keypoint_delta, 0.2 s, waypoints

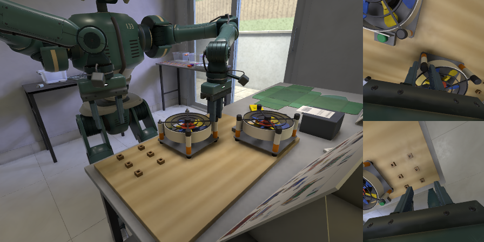R -206 225 504, 0 100 0, -86 0 -52, 50. L 106 278 633, 0 100 0, -68 0 -74, 26. Base. Camera 394, -2 42 91, 100 4 0

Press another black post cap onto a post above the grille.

R500500500500500500500500500 L500496499498499497505499505 B500500500
